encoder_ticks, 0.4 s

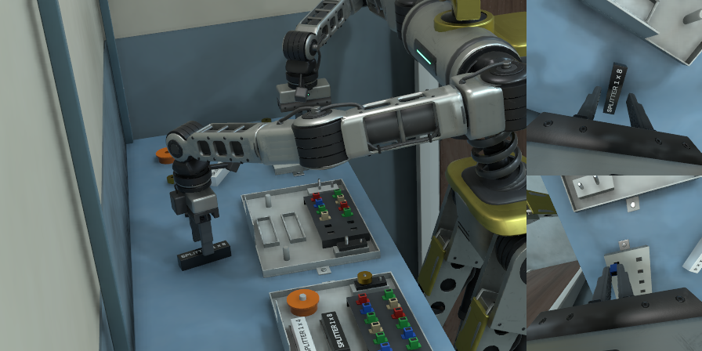R joints 87 87 -100 137 -101 81 -39, 282 -312 79, 1 0 -100, 100 0 1, 12. L joints 84 -1 -101 47 -87 78 -119, 550 3 44, 0 0 -100, -23 97 0, 46. Torso joints 440. Base. Camera 579 1427 897, -10 -88 -46, -98 16 -10
3033,3035,908,3603,904,2966,1602,12,3006,2040,902,2581,1060,2938,698,46,440,0,0,2048

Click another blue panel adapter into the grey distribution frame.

3090,2758,872,3663,918,2982,1934,8,3008,2042,903,2584,1060,2939,699,46,438,0,0,2048
